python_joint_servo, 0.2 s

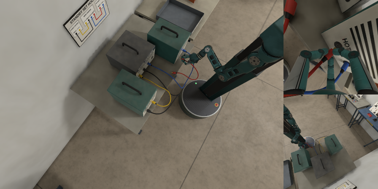R joints 96 1 107 43 -101 26, 169 -412 868, 31 -69 -65, -66 -65 37, 17, tips 0 -17 151, 12 7 150, -16 9 151. Torso joints 704. Base. Camera 909 -59 2102, -16 -24 -96, -79 61 -3
arm.servo_j([1.672, 0.013, 1.869, 0.755, -1.756, 0.462])
arm.gripper.move(0.017)
arm.move_thumb(0.000, -0.017, 0.151)
arm.move_index(0.012, 0.007, 0.150)
arm.move_middle(-0.016, 0.009, 0.151)
torso.move(0.704)
base.move(0.000, 0.000, 0.000)

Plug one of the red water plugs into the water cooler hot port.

arm.servo_j([1.671, 0.014, 1.870, 0.755, -1.758, 0.463])
arm.gripper.move(0.001)
arm.move_thumb(-0.001, -0.008, 0.147)
arm.move_index(0.013, 0.003, 0.150)
arm.move_middle(-0.007, -0.001, 0.145)
